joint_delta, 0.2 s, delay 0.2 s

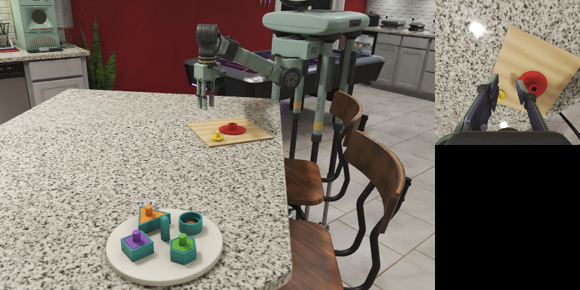R joints 28 114 -87 61 -70 104 -51, 829 56 122, -1 0 -100, -100 4 1, 34. Torso joints 619. Base. Camera 1787 1002 514, -68 -63 -38, -69 73 2

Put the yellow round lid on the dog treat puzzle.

R366473458391468481533500 B500500500
